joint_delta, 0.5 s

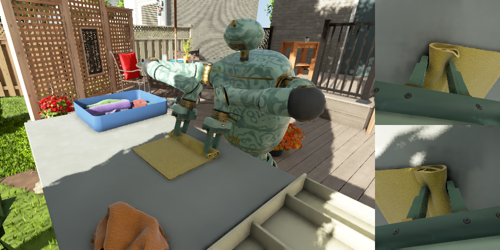R joints 119 27 -101 130 -136 100 158, 458 -77 822, 32 0 -95, -94 -9 -31, 34. L joints 118 34 -102 135 105 -101 46, 451 109 821, 32 1 -95, 95 3 32, 34. Torso joints 151. Base. Camera 975 620 1232, -58 -72 -39, -78 62 1

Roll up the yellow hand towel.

R504495490504475502511488 L500498495502479494508487 B500500500
